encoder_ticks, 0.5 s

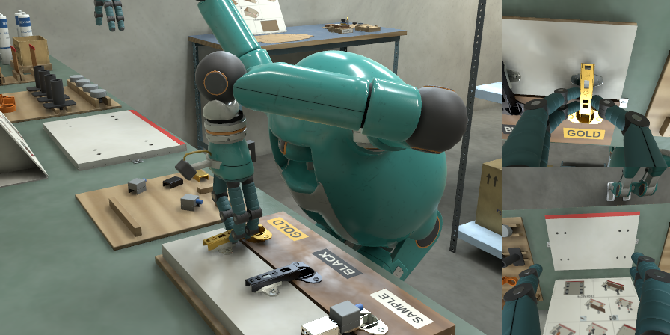R joints 28 147 13 60 -41 115 89, 422 -439 291, 0 0 -100, 0 100 0, 126, tips 0 -75 146, 12 74 147, -12 74 147. L joints 128 92 -77 102 -71 103 -51, 490 338 53, -5 2 -100, -2 -100 -2, 13, tips 0 15 144, 12 -15 146, -12 -15 146. Torso joints 300. Base. Camera 867 1034 447, -47 -81 -35, -86 51 -2
2366,3720,2194,2730,1584,3361,3064,126,0,-75,146,12,74,147,-12,74,147,3509,3092,1175,3203,1238,3220,1473,13,0,15,144,12,-15,146,-12,-15,146,300,0,0,2048

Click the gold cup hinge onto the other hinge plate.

2357,3723,2197,2724,1586,3360,3063,126,0,-75,146,12,74,147,-12,74,147,3501,3098,1130,3221,1227,3169,1468,0,0,-20,121,12,13,131,-12,14,130,300,0,0,2048
